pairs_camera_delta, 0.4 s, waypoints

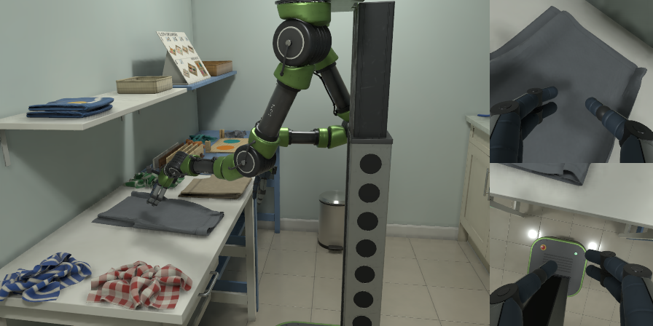R 51 132 1611, -18 96 23, -10 -25 96, 36, tips 0 -27 145, 12 26 147, -12 26 147. L -362 136 1677, -55 75 37, -12 -51 85, 36, tips 0 27 145, 12 -26 146, -12 -26 147. Base. Camera 1451, -3 -96 -28

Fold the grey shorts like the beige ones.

R: position x=-3 y=-28 z=-8 rotation rx=+0.0 ry=+0.0 rz=-0.1 grip=+1 thumb thumb_x=+0 thumb_y=-1 thumb_z=+1 index index_x=+0 index_y=+0 index_z=+0 middle middle_x=+0 middle_y=+0 middle_z=+0 | L: position x=-2 y=-27 z=-8 rotation rx=+0.0 ry=+0.0 rz=-0.1 thumb thumb_x=+0 thumb_y=+0 thumb_z=+0 index index_x=+0 index_y=+0 index_z=+0 middle middle_x=+0 middle_y=+0 middle_z=+1
